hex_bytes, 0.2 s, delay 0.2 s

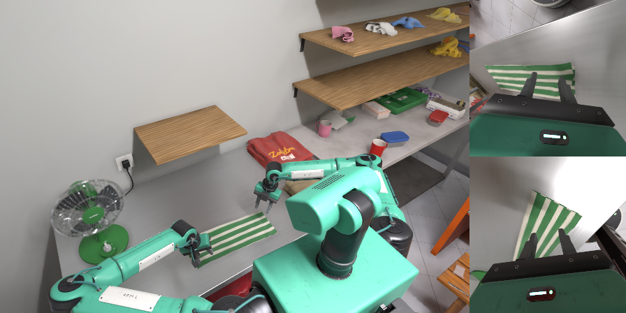R 135 1019 931, -18 98 -9, 88 12 -46, 45. L -114 1022 694, 28 93 24, -95 31 -9, 45. Base. Camera 1974, 0 61 79, 100 -1 0

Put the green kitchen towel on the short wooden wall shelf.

7BD6F281D7307596838917BA71C84E73F74F77388F800800800
